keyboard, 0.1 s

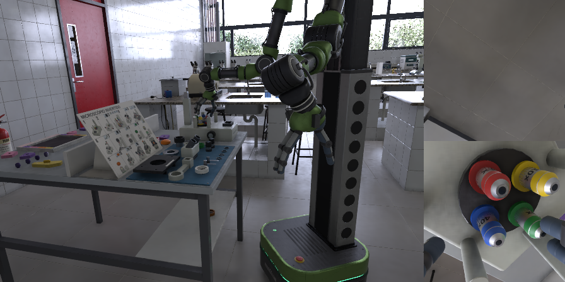R -59 305 1729, -34 94 -5, -75 -30 -58, 90, tips 0 -55 145, 12 50 146, -12 56 146. L 230 262 693, 0 100 0, 97 0 25, 126, tips 0 75 145, 12 -74 147, -12 -74 147. Base. Camera 438, -1 27 96, 100 4 0

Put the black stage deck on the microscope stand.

R> d1 r18 s11 i1 q1 l1 thumb 0 1 1 middle 0 -7 1 L> s1
